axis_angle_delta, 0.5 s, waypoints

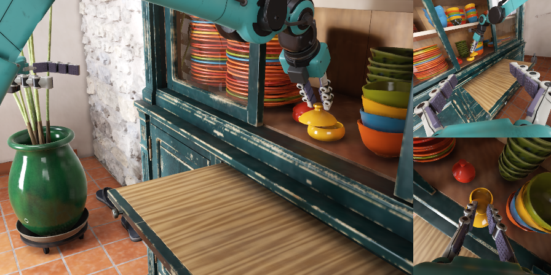R 806 -14 218, 61 26 -75, 39 -92 0, 24. L 336 253 275, 77 -63 -7, -64 -77 -1, 116. Camera 130 -671 457, 48 81 -34, 86 -51 0

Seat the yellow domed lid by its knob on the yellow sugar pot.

right position: 5.4 2.4 -1.8; rotation: 0.33 -0.94 -0.11 0.4; gripper: 0.0
left position: 0.0 0.0 0.0
